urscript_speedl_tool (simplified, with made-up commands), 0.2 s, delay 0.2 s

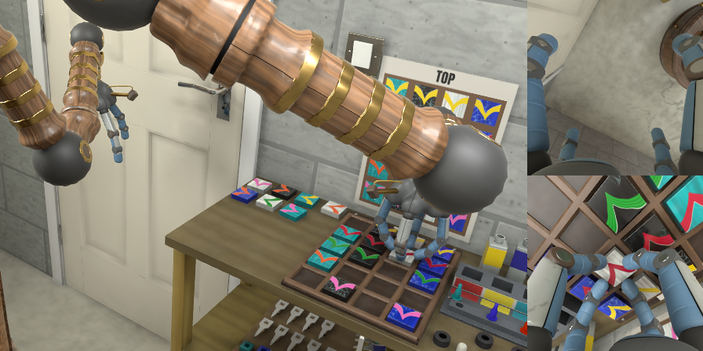R 373 624 974, 0 100 0, 51 0 86, 38, tips 0 -30 178, 29 0 178, 0 28 177, -29 0 177. L -406 607 1335, 0 100 0, 79 0 -62, 195, tips 0 110 179, 110 0 179, 0 -110 179, -110 0 179. Base. Camera 1461, 4 44 90, 100 -10 0

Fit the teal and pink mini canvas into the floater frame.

right: speedl(in_tool([0.157, 0.019, -0.065, 0.00, 0.01, -0.83]), a=5)
right: rq_move(192)
right: set_thumb([0.000, 0.000, 0.000])
right: set_index([-0.005, -0.003, -0.002])
right: set_middle([0.000, 0.000, 0.000])
right: set_ring([0.000, 0.000, 0.000])
left: speedl(in_tool([0.000, 0.000, 0.000, 0.00, 0.00, 0.00]), a=5)
left: rq_move(0)
left: set_thumb([0.000, 0.000, 0.000])
left: set_index([0.000, 0.000, 0.000])
left: set_middle([0.000, 0.000, 0.000])
left: set_ring([0.000, 0.000, 0.000])
set_base([0.000, 0.000, 0.00])
